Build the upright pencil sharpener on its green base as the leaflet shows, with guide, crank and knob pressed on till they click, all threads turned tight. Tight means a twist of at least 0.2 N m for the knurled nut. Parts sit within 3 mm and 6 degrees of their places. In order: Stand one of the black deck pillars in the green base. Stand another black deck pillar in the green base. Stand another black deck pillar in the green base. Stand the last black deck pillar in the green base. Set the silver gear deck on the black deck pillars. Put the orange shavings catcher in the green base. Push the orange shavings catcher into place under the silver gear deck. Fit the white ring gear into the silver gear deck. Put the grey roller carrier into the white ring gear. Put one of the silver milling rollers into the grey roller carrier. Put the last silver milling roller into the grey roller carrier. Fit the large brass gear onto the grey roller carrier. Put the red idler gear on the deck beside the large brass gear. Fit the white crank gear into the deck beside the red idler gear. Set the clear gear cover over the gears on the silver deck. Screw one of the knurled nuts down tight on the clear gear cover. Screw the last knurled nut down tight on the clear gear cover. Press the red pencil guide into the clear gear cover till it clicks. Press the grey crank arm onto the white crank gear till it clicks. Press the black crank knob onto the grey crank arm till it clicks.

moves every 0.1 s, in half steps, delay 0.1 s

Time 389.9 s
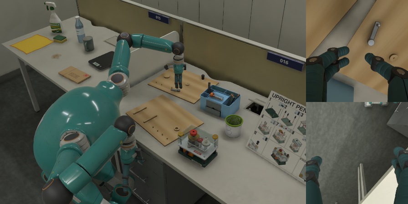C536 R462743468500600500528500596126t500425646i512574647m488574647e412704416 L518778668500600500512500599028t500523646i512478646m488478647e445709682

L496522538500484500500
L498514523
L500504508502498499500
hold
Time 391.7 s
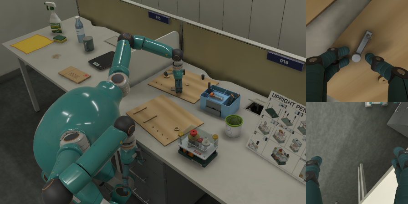C536 R462743468500600500528500596126t500425646i512574647m488574647e412704416 L517792676500600500498500600028t500523645i512478646m488478646e447710682

L500498500
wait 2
Lt500496500i500504500m500504500
Lt500495500i500505500m500505500
Lt500495500m500505500
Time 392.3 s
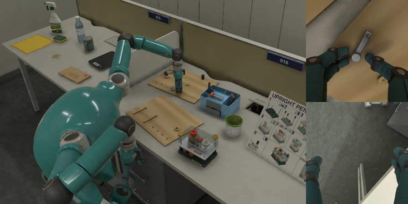C536 R462743468500600500528500596126t500425646i512574647m488574647e412704416 L517792676500600499498501600027t500523646i512479647m488479647e447710682

Lt500495500i500505500m500505500
Lt500495500i500505500m500505500
Lt500495500i500505500m500505500
Lt500495500i500505500m500505500
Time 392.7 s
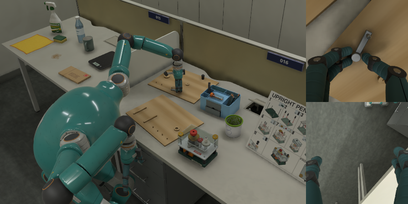C536 R462743468500600500528500596126t500425646i512574647m488574647e412704416 L517792676500600499498501600014t500516646i512485647m488485647e447710682

Lt500500499i500505500m500503500
Lt500498499i500501499m500502499
Lt500494497i500503498m500504498
Lt500489496i500505497m500507497
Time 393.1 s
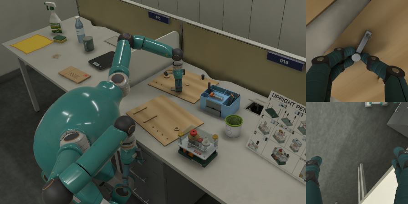C536 R462743468500600500528500596126t500425646i512574647m488574647e412704416 L517792676500600499498501600011t500515646i512488647m488487647e447710682

Lt500488495i500507497m500508497
L500498500t500489496
L500492500t500490496i500508497m500508497
L500486500
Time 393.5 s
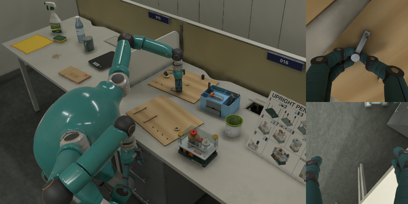C536 R462743468500600500528500596126t500425646i512574647m488574647e412704416 L517792677500600499498501600008t500513645i512488646m488488647e447710682

L500480500
L500474500
L500482500
L500494500
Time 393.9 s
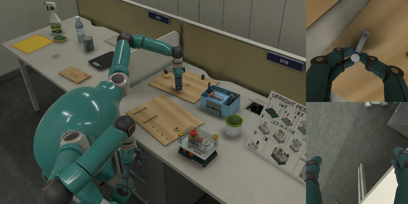C536 R462743468500600500528500596126t500425646i512574647m488574647e412704416 L517787676500600499498501600007t500512645i512488646m488488647e445709682

hold
hold
L501480489500506500500
L504460476500514500500
L506454463500526500500e501506502
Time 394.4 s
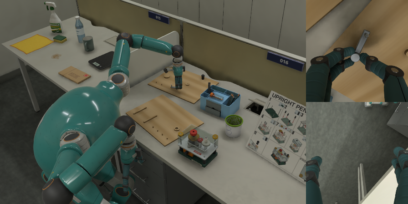C536 R462743468500600500528500596126t500425646i512574647m488574647e412704416 L517785676500600499500501600007t500512645i512488646m488488646e445709682

L508456452501540502500
L512456437501552502500
L514454422501562502500
L515454411501568502500
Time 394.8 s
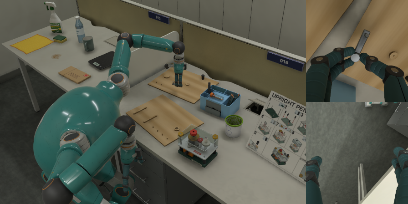C536 R462743468500600500528500596126t500425646i512574647m488574647e412704416 L519775665499600500528500596007t500512645i512488646m488488646e447709682

L516456406501568502500
L515460405501568502500
L517462402501570502500
L516464400501570502500
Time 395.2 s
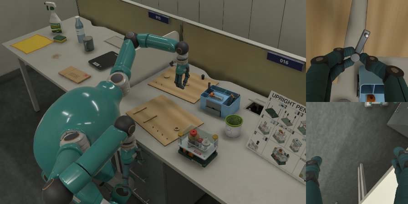C536 R462743468500600500528500596126t500425646i512574647m488574647e412704416 L522767648499600501567500574007t500512645i512488646m488488646e457709680

L516466400501570502500
L516468400500568500500
L516470398500568500500
L516470398500570500500
